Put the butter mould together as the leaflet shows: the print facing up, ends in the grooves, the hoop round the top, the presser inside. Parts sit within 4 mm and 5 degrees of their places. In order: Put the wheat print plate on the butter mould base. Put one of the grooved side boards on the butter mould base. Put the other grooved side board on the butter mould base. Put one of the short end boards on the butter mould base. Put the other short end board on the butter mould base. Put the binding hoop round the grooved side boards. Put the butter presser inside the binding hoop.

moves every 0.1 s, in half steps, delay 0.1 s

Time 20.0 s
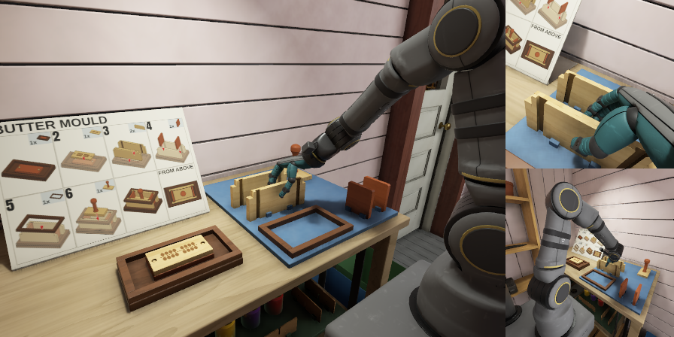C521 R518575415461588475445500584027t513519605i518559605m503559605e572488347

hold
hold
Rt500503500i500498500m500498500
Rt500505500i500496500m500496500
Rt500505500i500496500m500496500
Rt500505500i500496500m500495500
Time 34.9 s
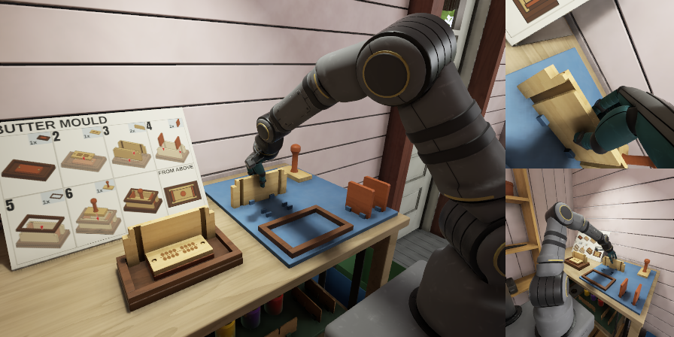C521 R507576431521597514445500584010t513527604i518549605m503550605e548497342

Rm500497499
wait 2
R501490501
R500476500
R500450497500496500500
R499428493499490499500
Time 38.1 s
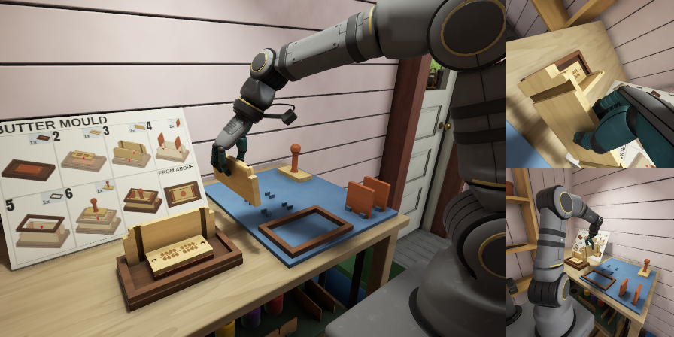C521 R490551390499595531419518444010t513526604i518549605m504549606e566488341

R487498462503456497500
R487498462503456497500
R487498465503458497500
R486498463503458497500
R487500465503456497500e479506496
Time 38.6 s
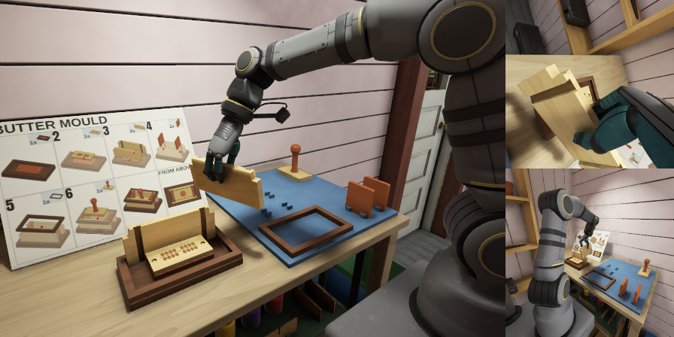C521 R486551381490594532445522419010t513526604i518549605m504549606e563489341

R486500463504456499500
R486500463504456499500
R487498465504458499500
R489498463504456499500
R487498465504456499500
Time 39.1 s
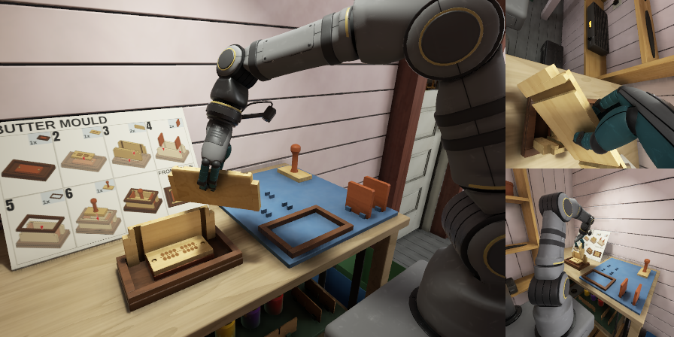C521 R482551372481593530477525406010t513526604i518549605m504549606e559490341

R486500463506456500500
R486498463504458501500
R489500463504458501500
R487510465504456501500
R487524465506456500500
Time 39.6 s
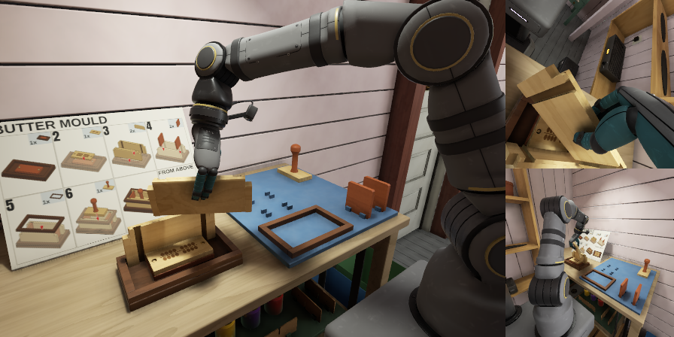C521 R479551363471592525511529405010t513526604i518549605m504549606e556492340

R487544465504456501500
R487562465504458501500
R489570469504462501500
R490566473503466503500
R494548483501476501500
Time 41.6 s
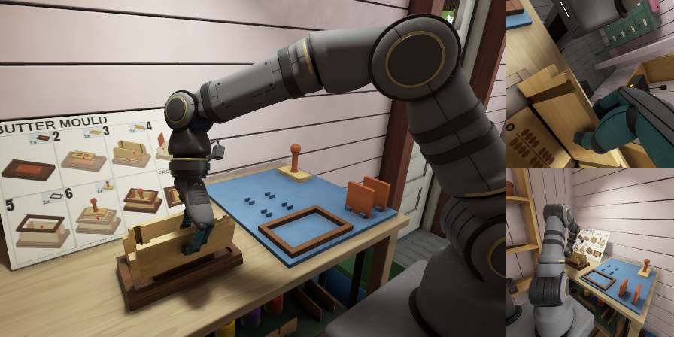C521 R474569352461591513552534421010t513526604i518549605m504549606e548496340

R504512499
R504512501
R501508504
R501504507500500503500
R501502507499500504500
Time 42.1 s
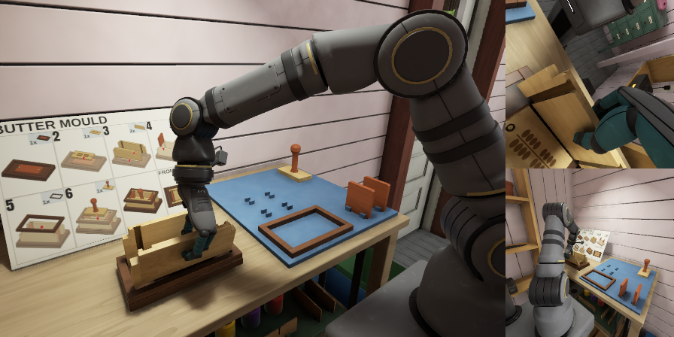C521 R474572351457589514551537422010t513526604i518549605m504549606e549495340

R503502506497500506500
R506502506
R508500506
R506502503501500496500
R501504501504500493500
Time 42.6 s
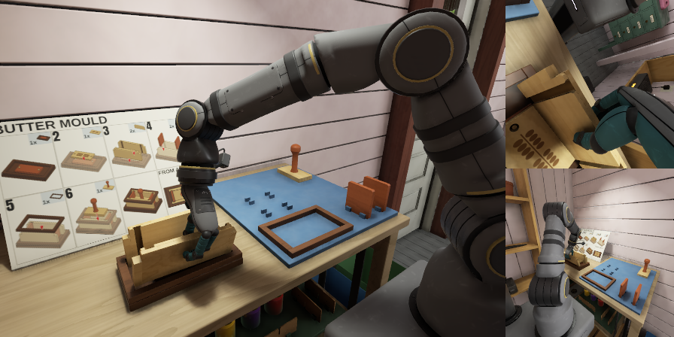C521 R475573352455588513550537422010t513526604i518549605m504549606e550495340

R500502497501500493500
R501498496497500494500
R500494500486500492500
R496494510476500487500e466528517
R493500516472500483500
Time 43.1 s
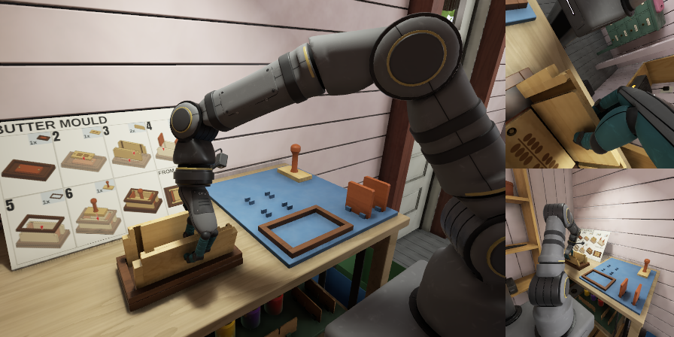C521 R475573352460591512552533421010t513527604i518549605m504549606e548496341

R490506518472500483500
R489510520472500483500
R489510523473500482500
R492508517482500487500
hold
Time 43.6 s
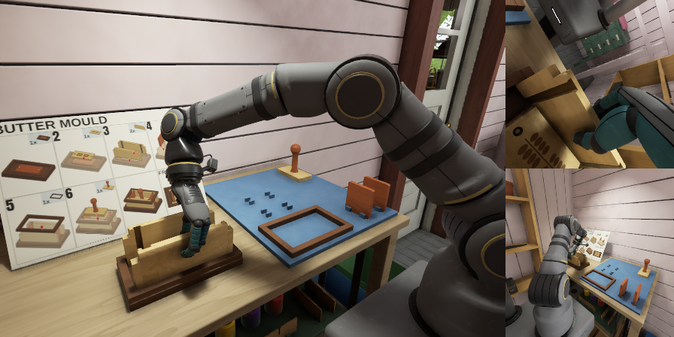C521 R473575355473596490555507417010t513526604i518549605m504549606e537508348

R501498501497500500500
hold
R501498501
Rt501506498i500497499
Rt500502500i500499500m500499500
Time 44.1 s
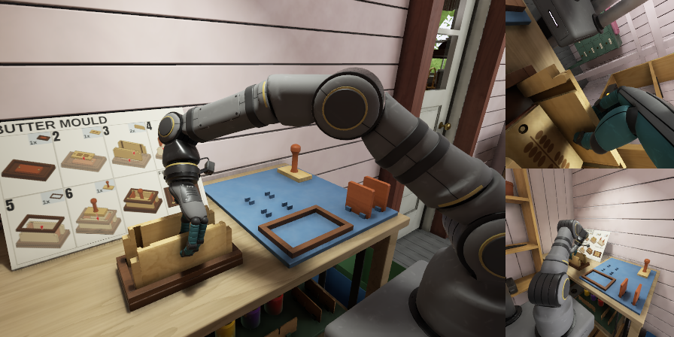C521 R472575356475596486555502417010t513526604i518549605m504549606e535510350

Rt500499500i500501500m500501500
Rt500499500i500501500m500502500
Rt500498500i500502500m500502500
Rt500498500i500503500m500503500
Rt500495500i500507500m500507500
Rt500496500
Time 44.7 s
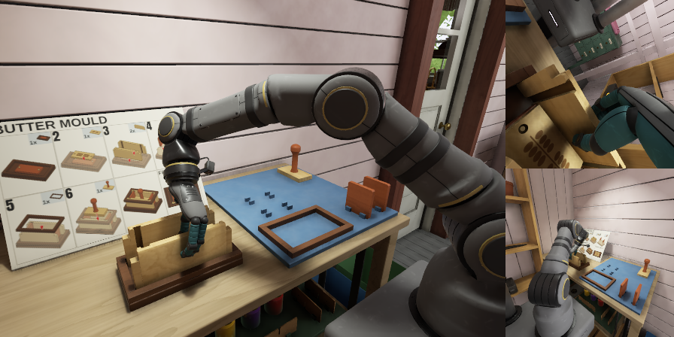C521 R472575356475596487555502417017t513523605i518552606m504553606e535510350

R501500501t500498500
hold
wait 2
R501488501
R503476503
R504454501
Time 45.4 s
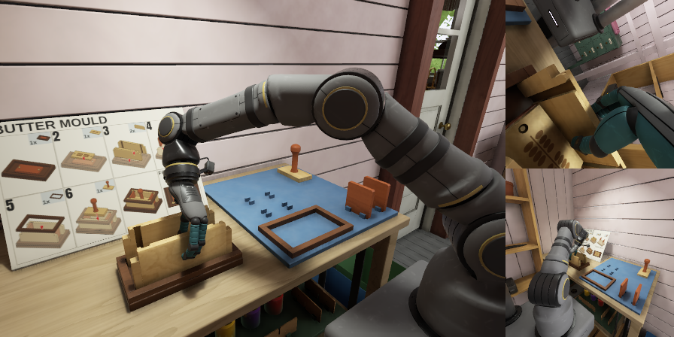C521 R472575356475596487555502416025t513520605i518558606m503558606e535510350

R508438506500502500500
R523434514500508497500
R542442525500516497500t500501500i500499500m500499500
R569462538501528496500
R589480549503534494500
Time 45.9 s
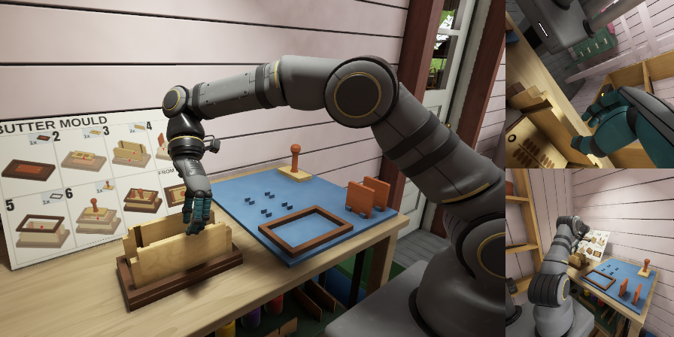C521 R476562358476596488551502414025t513521605i518558606m503558606e540505350

R601492558501540493500
R603496561500542492500
R605498559500542492500
R605500559501540490500
R606500561501540490500
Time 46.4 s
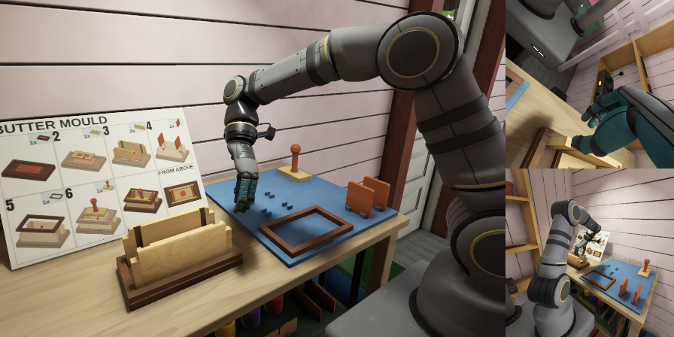C521 R498560371478597496521501402023t513521605i518557606m504557606e557493348

R605498562500542492500
R603498561500542492500
R603500561499542490500
R603500561497542492500
R605500562497542492500
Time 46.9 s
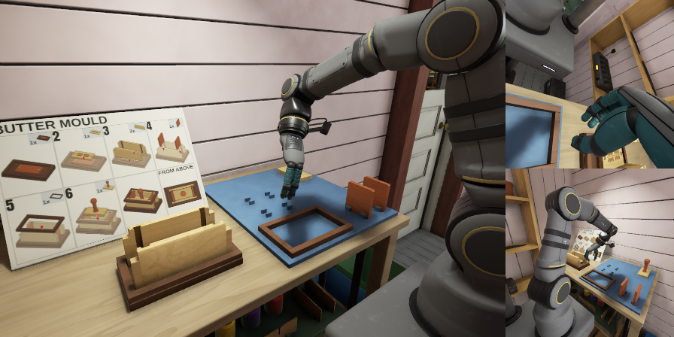C521 R523560385484599503488501401023t513521605i518557606m504557606e569489347

R605498562497542492500e514498506
R603500561497542492500
R603500561497540492500
R605500562496542493500
R605500562496542493500
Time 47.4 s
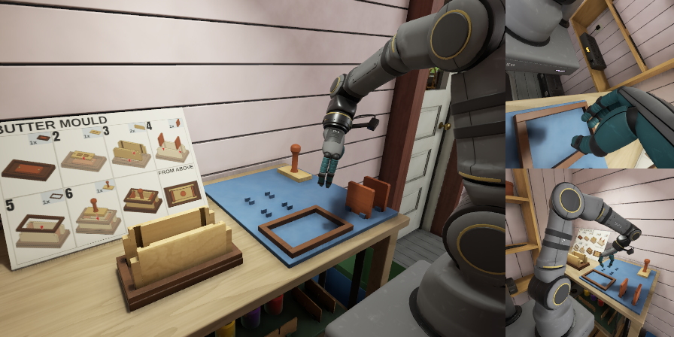C521 R547560399492600505455500411023t513521605i518557606m504557606e573488349

R603500561496542493500
R603500561496542493500
R601502561494540494500
R593508556494538494500
R581518549496532496500
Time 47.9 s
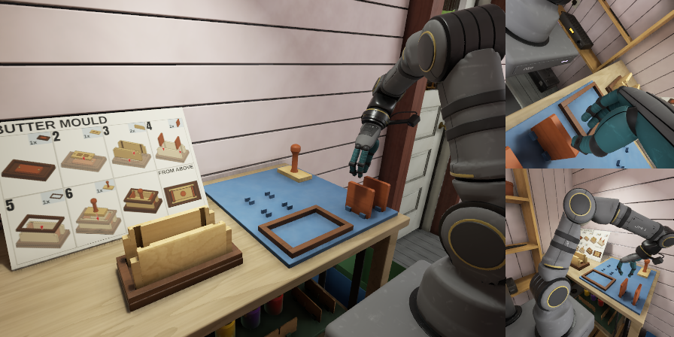C521 R572560413498600502427500431023t513521605i518557606m504557606e574492359

R557520534497524497500
R535518521500514497500
R516510510
hold
R501502501500500500500
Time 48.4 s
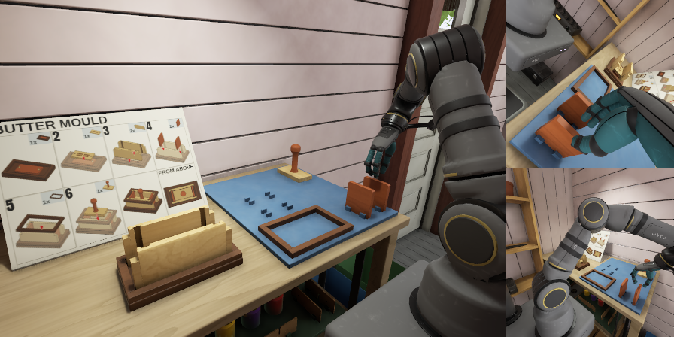C521 R585564421500600500416500445023t513521605i518557606m504557606e576497368

R500500500
hold
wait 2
R497500500
hold
R497500500
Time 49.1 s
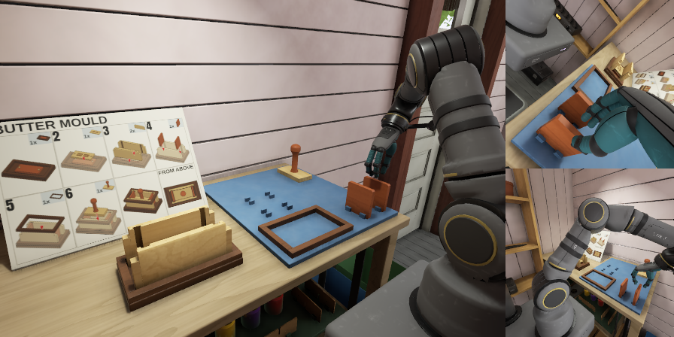C521 R585564421500600500416500445023t513521605i518557606m504557606e576497368

hold
hold
R500512500
R500524500e492506509
R500536500
R500540500
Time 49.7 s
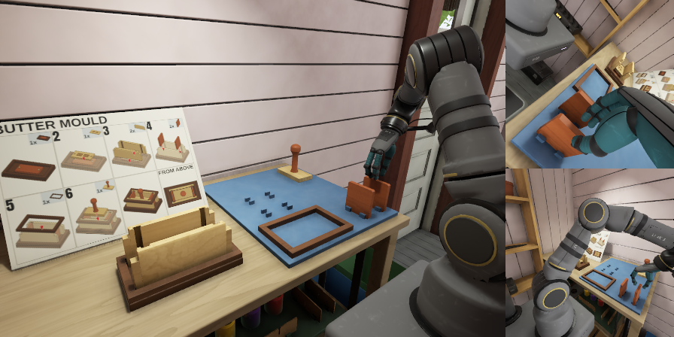C521 R584566420500600500417500445023t513521605i518557606m504557606e576497368

R500534500
R500522500
hold
hold
R500500500
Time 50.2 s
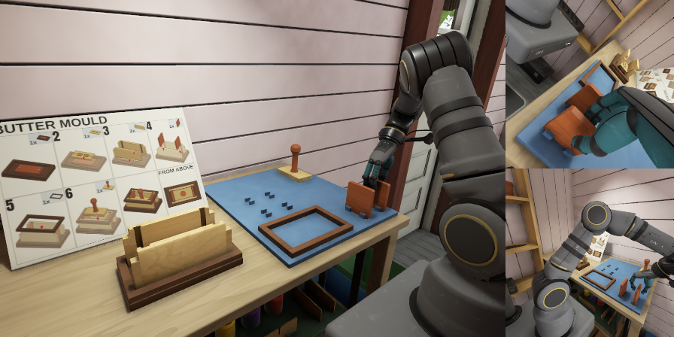C521 R584573420500600500416500445023t513521605i518557606m504557606e575499371

Rt500506500i500494500m500494500
hold
Rt500506500i500494500m500494500
Rt500505500i500494500m500494500
Rt500505500i500494500m500494500
Rt500505499i500493499m500493499
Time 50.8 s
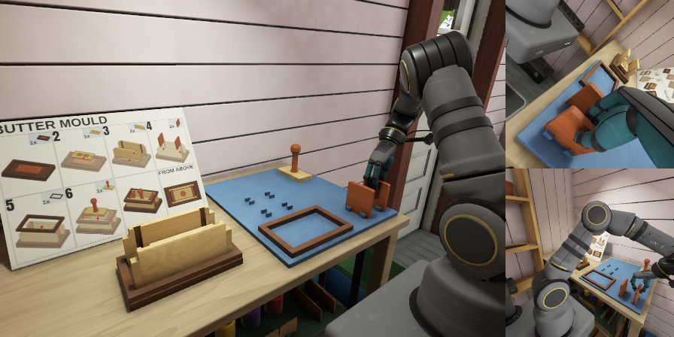C521 R584573420500600500416500445009t513528605i518550606m504550606e575499371

Rt500504499i500497499m500498499
Rt500509497i499496498m500498498
Ri499496498
hold
hold
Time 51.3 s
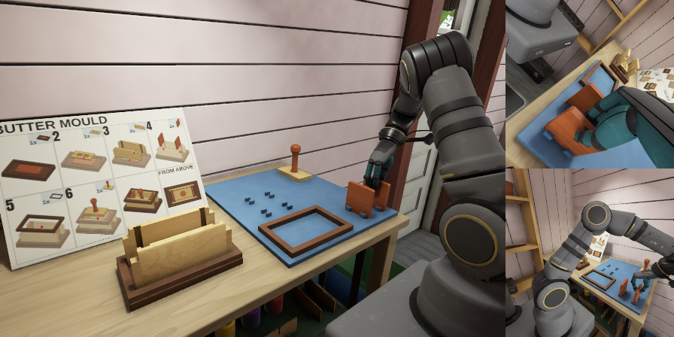C521 R584573420500600500416500445006t513529605i518548606m503548606e575499371

R499490501
R499476501
R500454500
R499434499
R492414497
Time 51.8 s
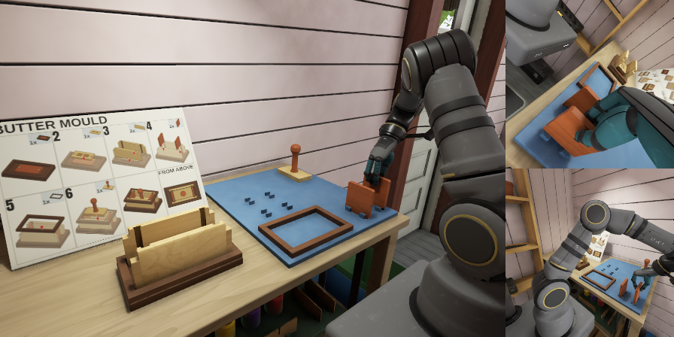C521 R584569420500600500417500445006t513529605i518548606m503548606e575498369

R480408492
R456414482
R431426470
R408450459
R398470452
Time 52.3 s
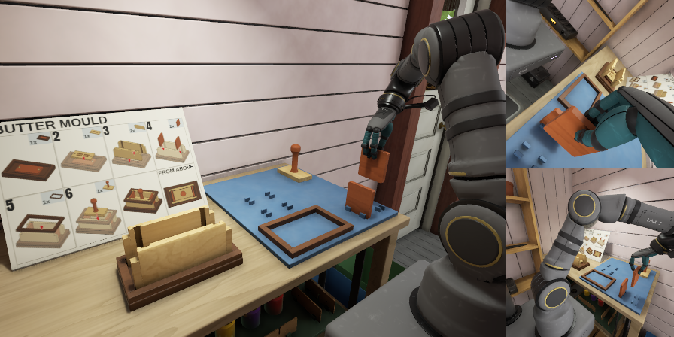C521 R577549417500600500416500445006t513529605i518548606m503548606e576492360

R390488449
R387494449
R387498449
R390500449
R390500449
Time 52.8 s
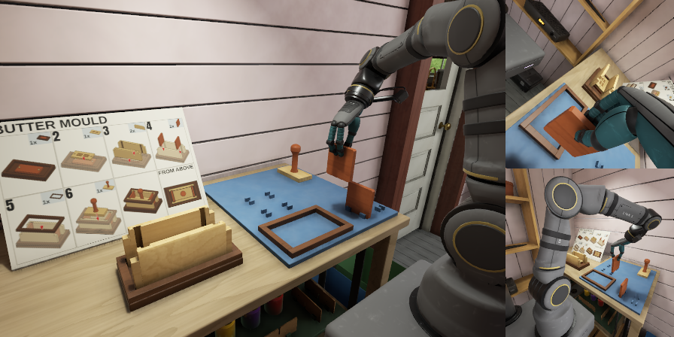C521 R551546405501600500417501445006t513529605i518548606m503548606e578487346

R388500451
R387498449
R387498449
R387500449500502503500
R388500451
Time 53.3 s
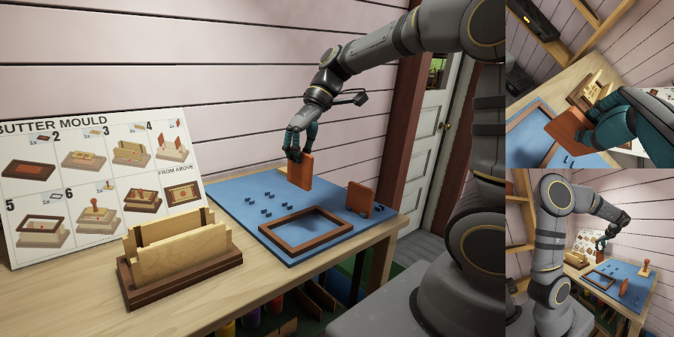C521 R525546393501600500417501445006t513529605i518548606m503548606e577486341

R388500451
R388500451
R388500451
R390500452
R399508456500502500500e451514504
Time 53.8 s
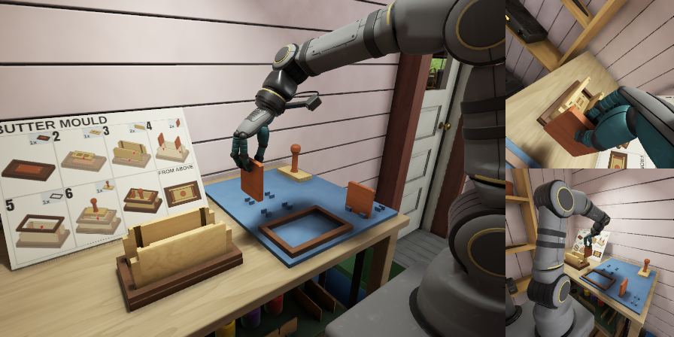C521 R499546381500600500416500446006t513529605i518548606m503548606e571487341

R414518462e451514502
R441520475
R463518486
hold
hold
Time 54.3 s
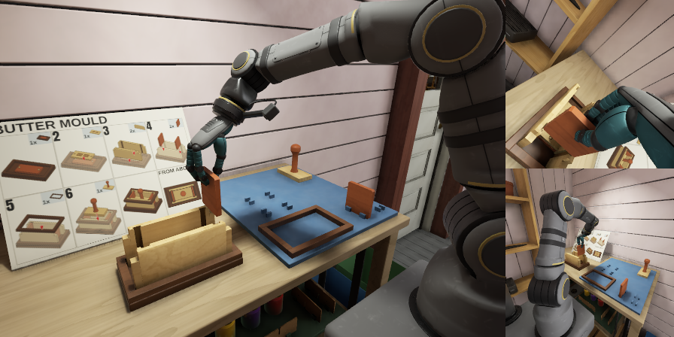C521 R481549373501600500416501446006t513529605i518548606m503548606e562490342

R501500501
hold
hold
hold
hold
R503498503
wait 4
R500504503499498501500
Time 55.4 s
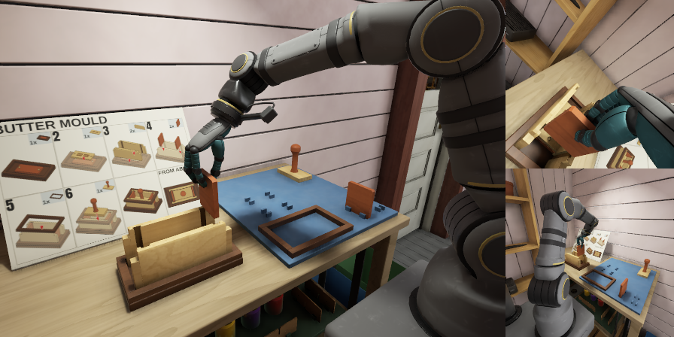C521 R480550373500600500416500446006t513529605i518548606m503548606e561490342

R500508503496498501500
R500512503
R501512501
R501512501
R501512501
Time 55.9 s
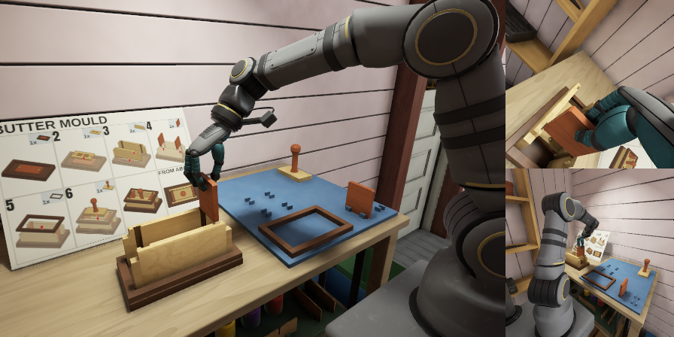C521 R480552373500600498416499446006t513529605i518548606m503548606e561490343

R501508501
hold
hold
hold
R501510501
R501524501
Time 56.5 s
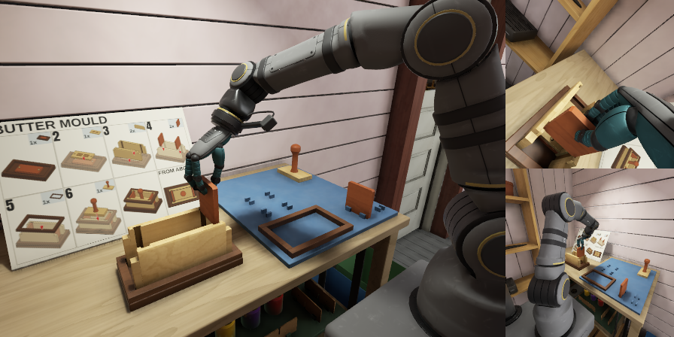C521 R480553373500600498416499446006t513529605i518548606m503548606e560490343

R501542501501500499500
R501554501
R501558501
R501556501
R501546501
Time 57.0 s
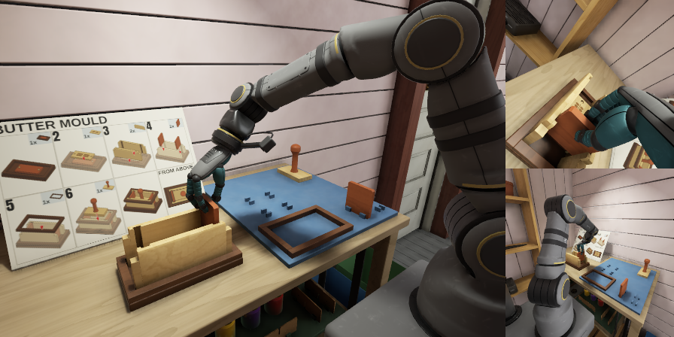C521 R480564373500600499416500446006t513529605i518548606m503548606e558491344

R501538501
R501524501499500501500
R501516501
hold
hold
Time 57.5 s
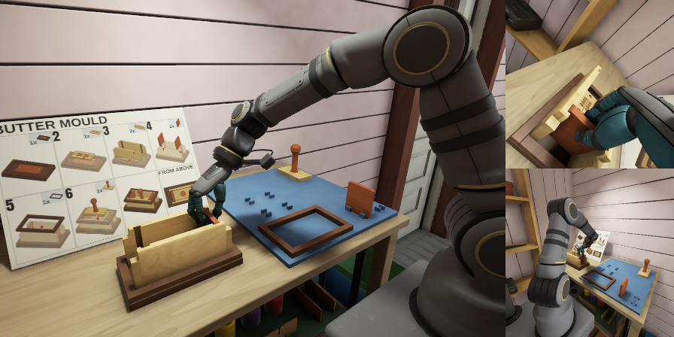C521 R480572373500600498416499446006t513529605i518548606m503548606e556493346

hold
Rt501506498m500498499
Rt500502500i500499500m500499500
Rt500499500i500501500m500501500
Rt500499500i500501500
Rt500498500i500502500m500502500
Rt500498500i500503500m500503500
Rt500495500i500506500m500506500
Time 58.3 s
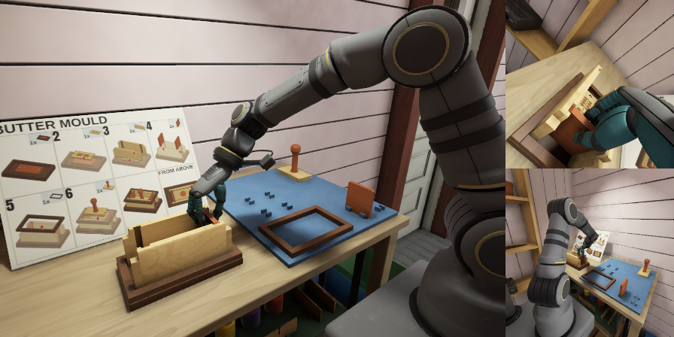C521 R480572373500600498416499446011t513527605i518550606m503550606e556493346

hold
hold
Rm500501499
Rt500500499i500501499
hold
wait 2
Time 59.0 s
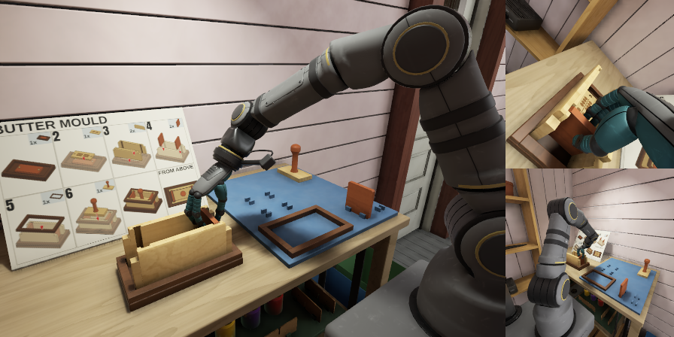C521 R480572373500600498416499446020t513523604i518556605m503555605e556493346

hold
R501490501
R501478501
R504460501
R508450503t500499500i500501500m500502500
R525454511
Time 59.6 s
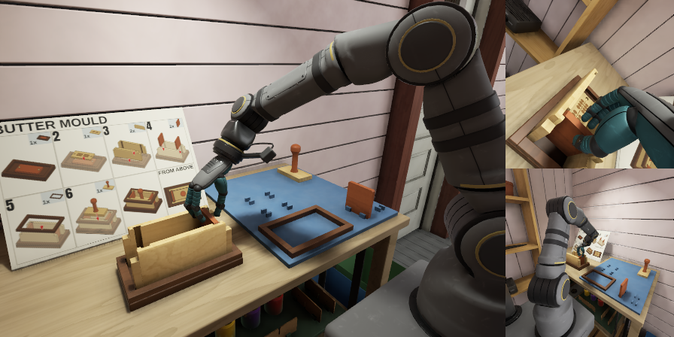C521 R480567373500600498416499446020t513523604i518556605m503555605e557492345

R545468520
R574484534
R596494542
R610498548
R615500549
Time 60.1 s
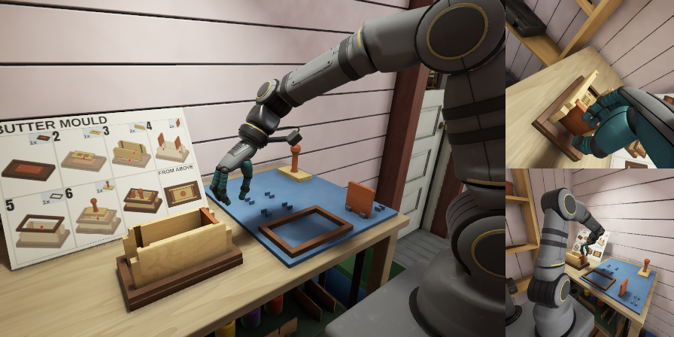C521 R495561379499600498416499446023t512522604i518557605m503557605e565489344

R616500551
R616500551
R616500551501498499500
R615500549
R616500551
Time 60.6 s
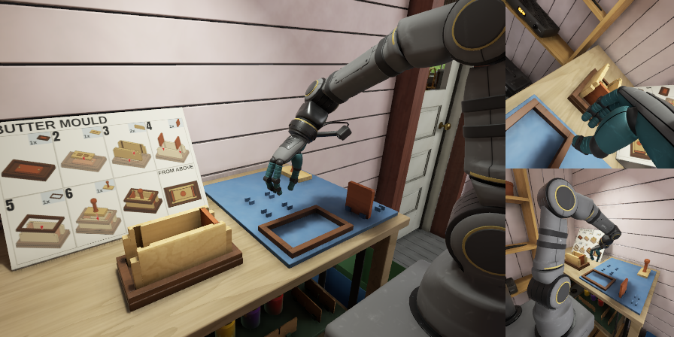C521 R522561390499600499416499445023t512522604i518557605m503557605e574487343

R616500551
R616500551
R616500551501500499500
R616500551
R613500551e489512540
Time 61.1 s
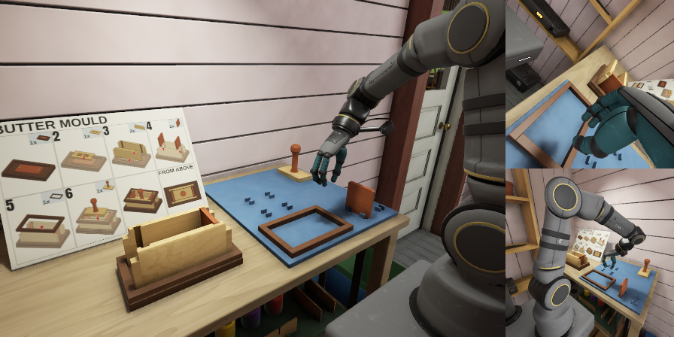C521 R549561402499600500416499445023t512522604i518557605m503557605e577487346

R603504546
R588508539
R562512528
R540512517
R518510507
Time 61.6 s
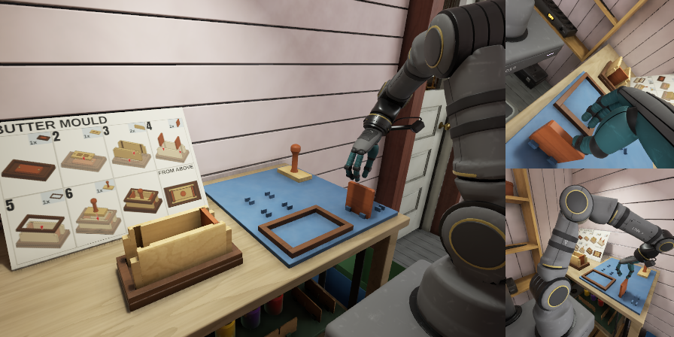C521 R569563411499600499416499445023t512522604i518557605m503557605e575490355

R507504504
hold
hold
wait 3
R497500500
hold
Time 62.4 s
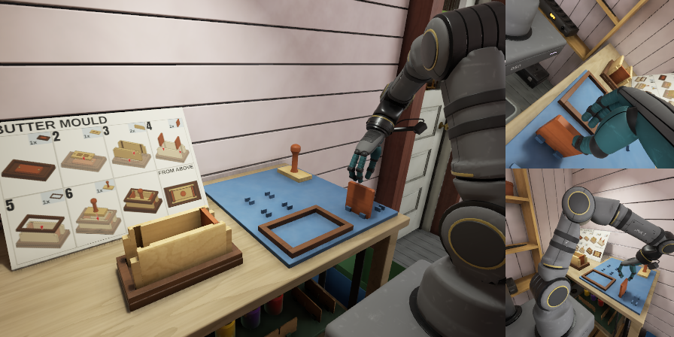C521 R571564411500600500416500445023t512522604i518557605m503557605e575491357

hold
hold
R500512500
R501524501
R501538501
R500542503
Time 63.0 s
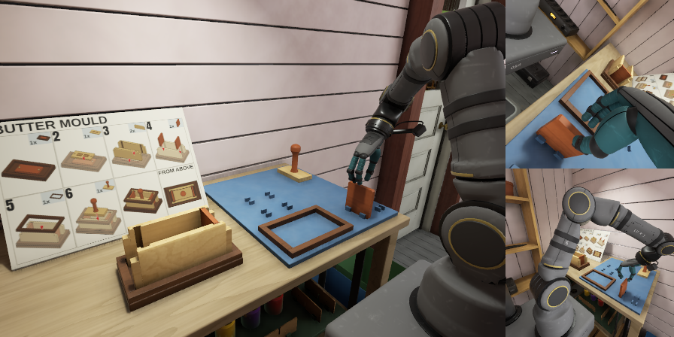C521 R571566411500600500416500445023t512522604i518557605m503557605e575491358

R499534501
R500522500
R500510500
hold
hold
